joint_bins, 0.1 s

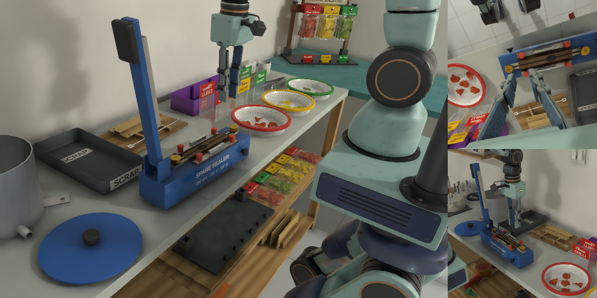R joints -3 8 -3 123 1 49 1, 400 1 987, -1 0 -100, 2 100 0, 28. Torso joints 345. Base. Camera -65 735 1307, 47 -74 -49, -82 -57 7

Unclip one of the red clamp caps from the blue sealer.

128 136 128 126 129 122 129 53 128 128 128 128
